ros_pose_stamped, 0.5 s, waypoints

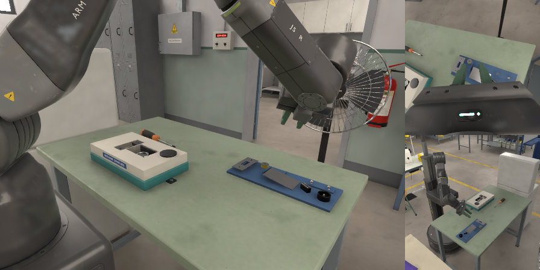R 645 -200 187, 54 45 -71, 47 -86 -19, 30. Base. Camera 20 -451 371, 70 63 -33, 67 -74 1
pose: {position: {x: 0.6449, y: -0.2000, z: 0.1870}, orientation: {x: -0.903, y: -0.195, z: -0.338, w: 0.179}}
gripper: {position: 0.0300}
base: {forward: 0.0000, left: 0.0000, turn_left: 0.000}

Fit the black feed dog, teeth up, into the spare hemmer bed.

pose: {position: {x: 0.6396, y: -0.2728, z: 0.2146}, orientation: {x: -0.774, y: -0.430, z: -0.405, w: 0.228}}
base: {forward: 0.0001, left: 0.0000, turn_left: 0.000}
